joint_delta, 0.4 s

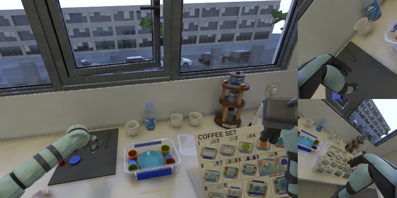R joints 150 66 -94 126 133 -94 117, 363 -78 1212, 0 -1 -100, 100 0 0, 81, tips 13 -10 103, 18 89 104, 3 90 105. L joints 23 63 -9 91 62 -82 69, 528 509 867, 0 0 -100, -86 -51 0, 30, tips 13 -18 105, 18 -60 106, 3 -60 105. Torso joints 237. Base. Camera 152 37 1394, 83 36 -43, 38 -92 -5

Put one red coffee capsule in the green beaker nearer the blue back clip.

L447526543382498599425499t500500500i500500500m500500500 B500500500
